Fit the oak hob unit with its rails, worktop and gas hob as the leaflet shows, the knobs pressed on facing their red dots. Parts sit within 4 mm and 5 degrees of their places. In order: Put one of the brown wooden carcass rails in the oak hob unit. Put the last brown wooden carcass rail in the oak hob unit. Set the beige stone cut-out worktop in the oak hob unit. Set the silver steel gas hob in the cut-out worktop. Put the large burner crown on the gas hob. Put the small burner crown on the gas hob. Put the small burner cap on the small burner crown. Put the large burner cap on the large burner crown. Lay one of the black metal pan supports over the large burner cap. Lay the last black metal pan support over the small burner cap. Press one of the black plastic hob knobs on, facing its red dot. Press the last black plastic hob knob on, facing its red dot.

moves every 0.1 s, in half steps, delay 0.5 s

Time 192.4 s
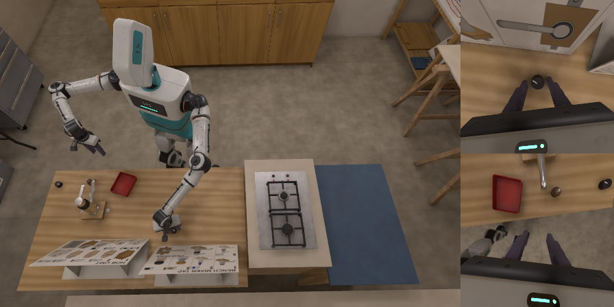C562 R308825429500600501404500527051e268767491 L415865330500600500404500473053e459773386

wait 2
R481502508500496500503 L500482500
R456504518500492500500 L502462502
R431508530500488500500 L502440516
R412510538500484500500 L505426537
R400512543500482500500 L512430563
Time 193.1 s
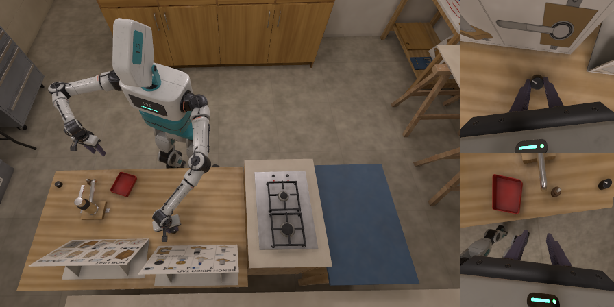C562 R308825429500600501404500527051e268767491 L415865330500600500404500473034e459773386

R395512544500482500500 L516442588e575450517
R395512544500480502500 L519448598
R397512545500480502500 L519448602
R397512545500480502500 L517448600
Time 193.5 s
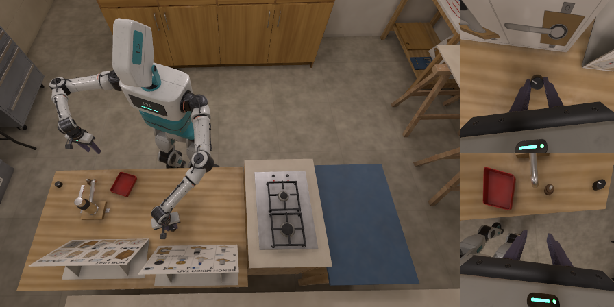C562 R295827435500600501402500518054e266767504 L415853334500600499404500473034e466766386

R396510542500480502500 L517448600
R396510542500482502500 L517450598e550474529
R397512545500482500500 L516452592
R397512545500480502500 L513462574
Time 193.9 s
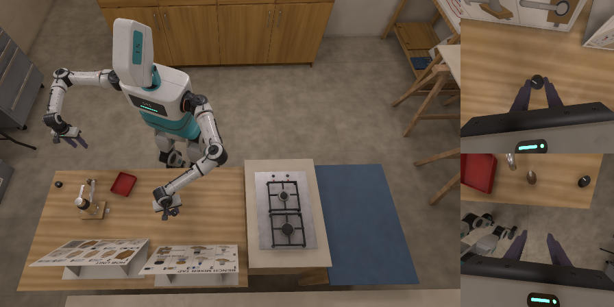C562 R274829443500600500400500505054e266767516 L419842351500600498404499473034e479759390

R396512542500480502500 L509474551
R396512542500480502500 L504488526
R396512542500480502500 L501496508
R398512541500482502500
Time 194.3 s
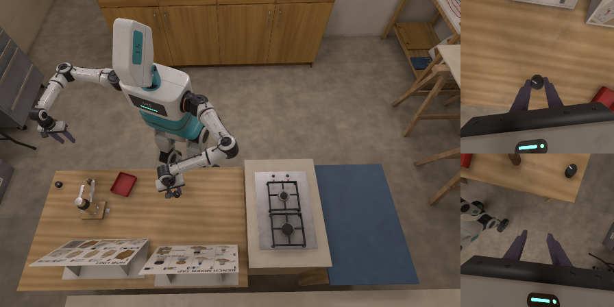C562 R249832455501600500401501489054e268767527 L423829374500600498404499473034e494752397

R404512537500482502500
R425508531502486504500e493500469
R448506521502490504500e494496475
R473502508
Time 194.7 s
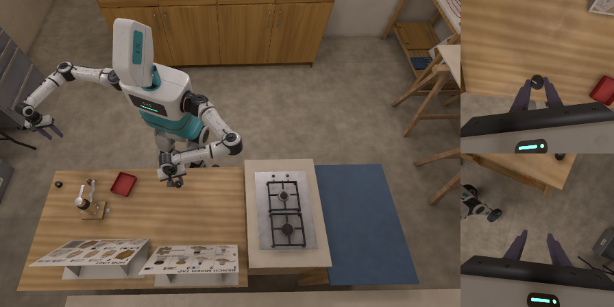C562 R226835465501600500403501474054e268767526 L424826381500600500404500473034e497751399

R492500501500498502500
hold
hold
B499500501
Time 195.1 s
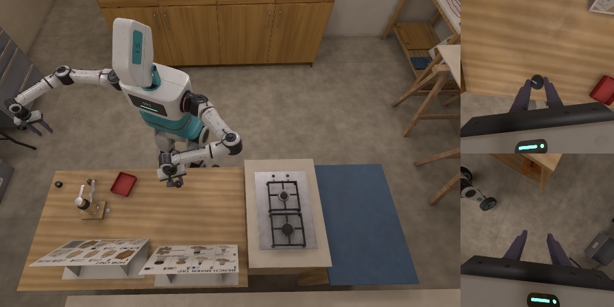C562 R210837472501600500407501464054e267768520 L424826381500600500404500473034e497751399

B499500509
B498500523
R500500496 B498500539
R501500494 B497500553
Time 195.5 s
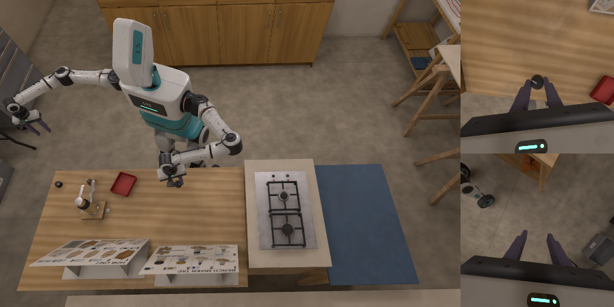C562 R209837472500600500407500464054e267768519 L424826381500600500404500473034e497751399

L502500500 B496500562
R502498498 L504500500 B495500567
L502500502500498500500 B495500567
R500500500 B495499564
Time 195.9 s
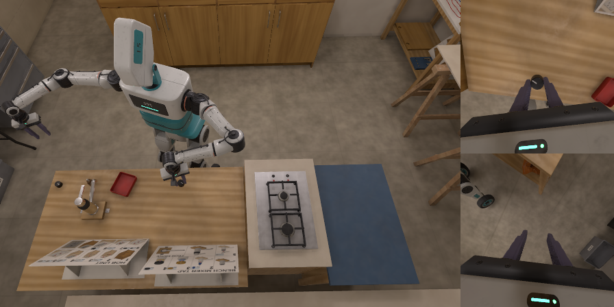C562 R211837460500600500409500458054e266768511 L432826384500600500406500467034e503751406

B496499555
B497500543
R498500502 B498500529
R498500502 L500500498 B499500513
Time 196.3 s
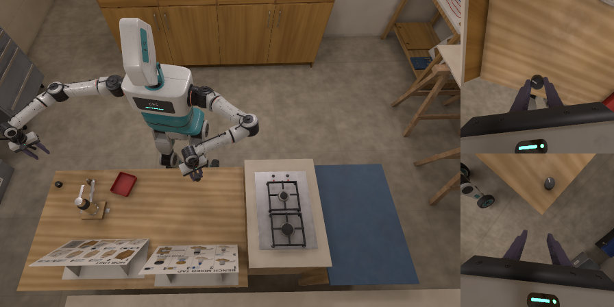C562 R223837424500600500420500441054e267768485 L455826393500600500414500449034e521751430

R498500504 L496500498
hold
R500500500 L500500500500502500500
hold
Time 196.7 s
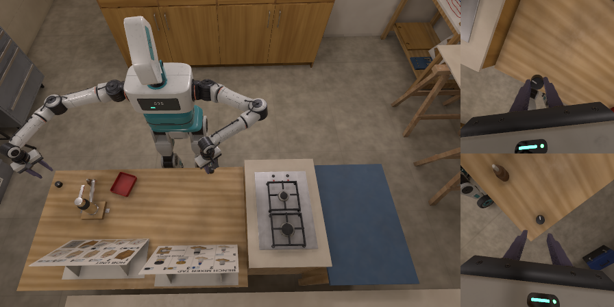C562 R235837402500600500428500431054e270768470 L468826402500600500422500438034e528751445

hold
hold
R500516498
R503532494
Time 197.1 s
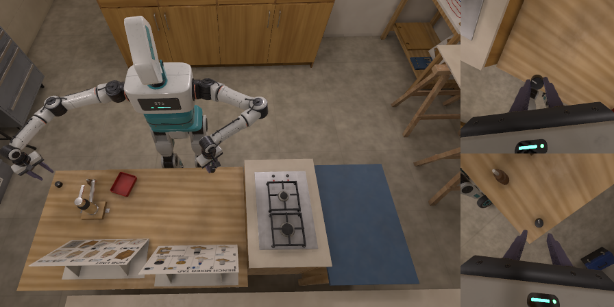C562 R235837401500600500429500430054e270768468 L469826403500600500422500437034e529751447

R505550490500498500500
R505560488
R505554488500498500500
R503540492
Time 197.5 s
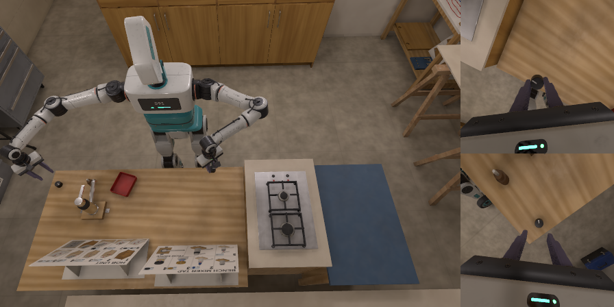C562 R235838401500600500429500430054e270768467 L469826403500600500422500437034e529751448

R502520496
hold
hold
hold
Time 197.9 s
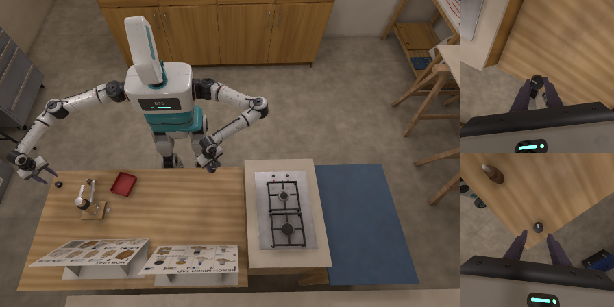C562 R236850399500600501430500429054e271771464 L469826403500600500422500437034e529751448

hold
hold
hold
R498516500
R498534500
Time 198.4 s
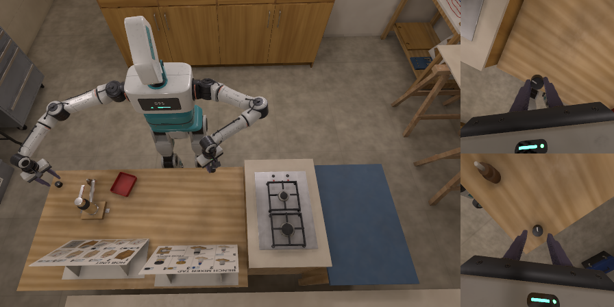C562 R237852398500600500430500429054e272772463 L469826403500600500422500437034e529751448

R498546498500498500500
R498548498
R500540500
R500526500
R500512500
hold
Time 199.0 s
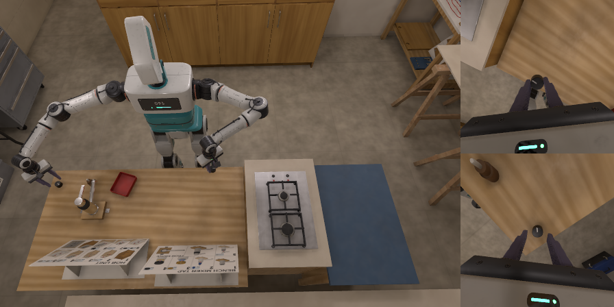C562 R236856398500600500430500429054e272773462 L469826403500600500422500437034e529751448

hold
hold
R500500500500500500460
R500500500500500500460
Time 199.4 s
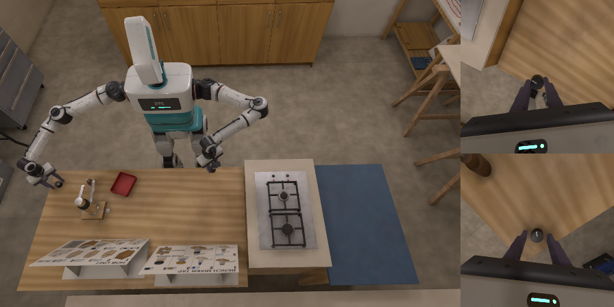C562 R236864398500600500430500428054e274777460 L469826403500600500422500437034e529751448

R500500500500500500460
hold
R500500500500500500460
R500500500500500500490
R500500500500500500490
R500500500500500500490
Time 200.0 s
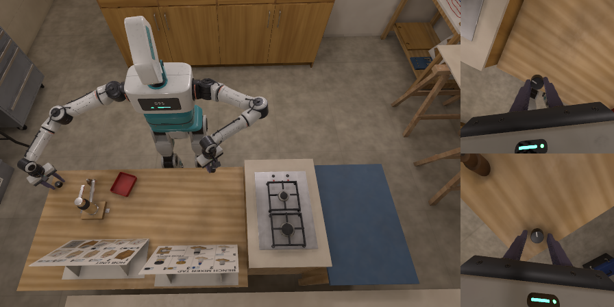C562 R236865398500600500430500428053e274777460 L469826403500600500422500437034e529751448

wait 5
R500480498 L524500500500510500500
R504460498 L552502499500520500500
R526440502 L585502498500532500500
R552432503 L607502496500542500500
R580440503500500500500 L619502495500546500500
R604454504 L621504495500548498500
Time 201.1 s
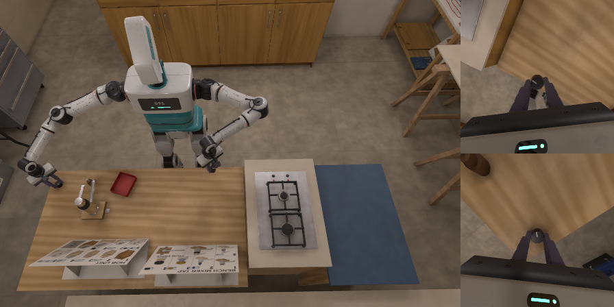C562 R236864398500600500430500428033e273776460 L469826403500600500421500438034e530752449

R614462505 L621504495500550498500
R616464505 L621504497500550498500
R616464505 L623504497498548498500
R616466505 L623502495498548498500e505504529
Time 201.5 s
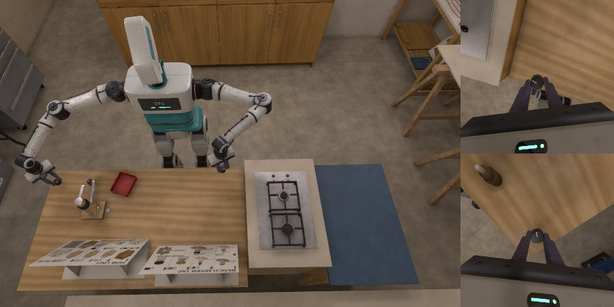C562 R244851398499600500430499428033e270771469 L489826402499600500408499461034e538757463

R614466503 L621502495500550498500e502498516
R614464503e504496474 L621502493500550498500
R616464503e505494466 L621504493498550498500
R616464503 L621504493498550496500
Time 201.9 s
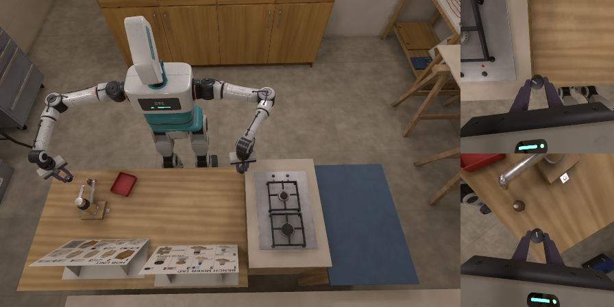C562 R269842399499600499430498428033e269768474 L516827401499600500400499497034e541761473

R616464503 L621504495498548496500
R614464503 L613502492498546498500
R614464503 L591502492498538498500
R614466505 L565500494500526496500
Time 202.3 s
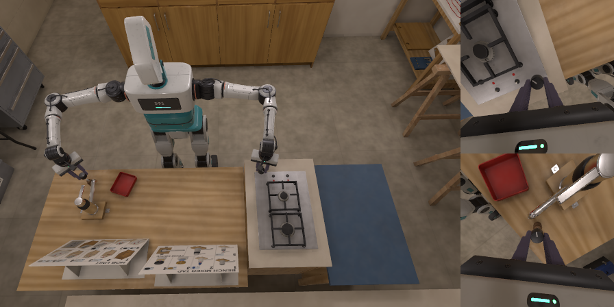C562 R293834400499600499430499428033e269767470 L542828400498600500406498533034e541761475

R614472505 L533498495500514496500
R606482504e543492428
R570508503 L500500498
R532530501
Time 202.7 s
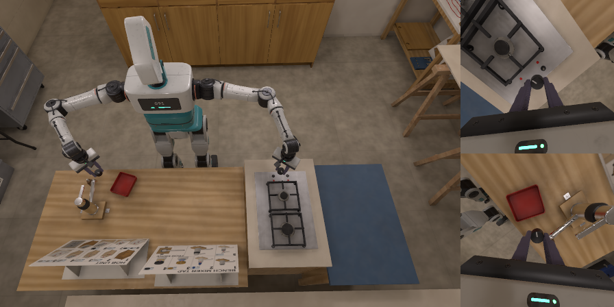C562 R315827400499600500430499428033e272767461 L565828400498600500421499561034e540761470

R508526501
R502510500
hold
hold
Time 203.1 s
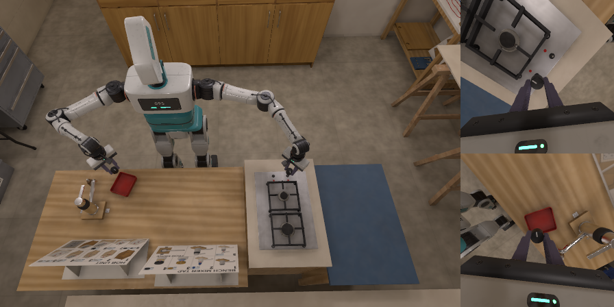C562 R342822401499600500430499428033e282767443 L574829399500600500429500570034e539760465

hold
hold
hold
L500500498
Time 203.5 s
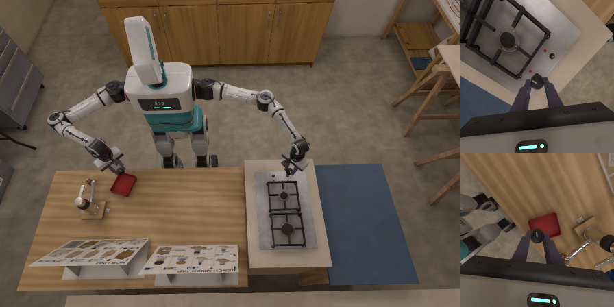C562 R344826401500600500430500428033e282768442 L574829399500600500429500570034e539760465

hold
L500500498
hold
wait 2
L500512500
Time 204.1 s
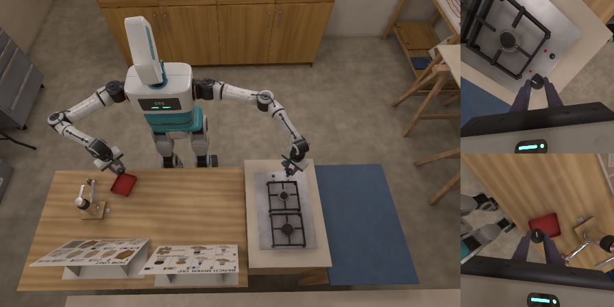C562 R344826401500600500430500428033e282768442 L574829399500600500429500570034e539760465

L500526500
L502536500
L502540502
L500532500
L500520500e498498502
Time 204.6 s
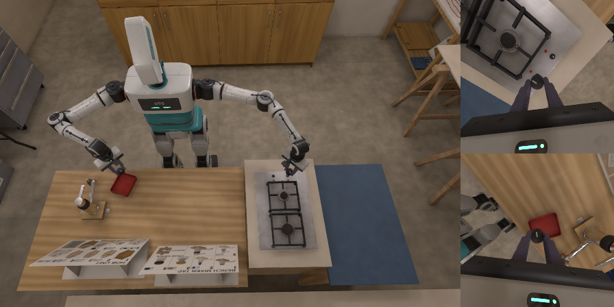C562 R344826401500600500430500428033e282768442 L574830398500600500429500570034e539761465

L500510500
hold
hold
hold
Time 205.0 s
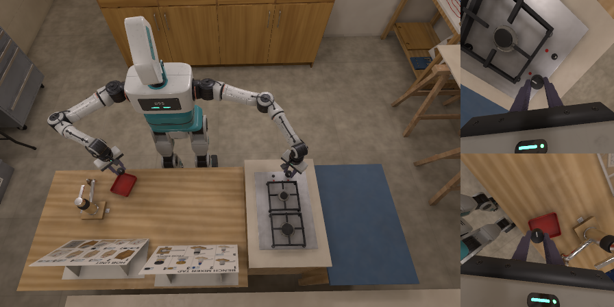C562 R344826401500600500430500428033e282768442 L574837399500600500429500570034e539762464

L500504500
L500510500
L500514500
L500518500
L500522500
